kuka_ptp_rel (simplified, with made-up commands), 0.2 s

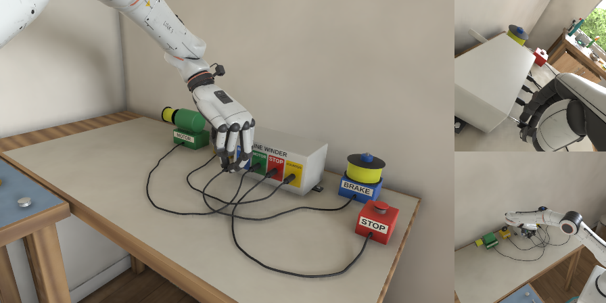R joints -3 52 63 -65 100 93, 724 -97 58, 0 0 -100, -37 -93 0, 6, tips 20 51 176, 34 78 178, 9 79 177, -14 60 79, -31 59 72. Torso joints 534. Base. Camera 28 -303 384, 88 27 -38, 31 -95 3

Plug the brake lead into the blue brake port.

PTP_REL {A1 0.12, A2 -0.02, A3 0.04, A4 0.00, A5 -0.10, A6 -0.04}
GRIP(0.0)
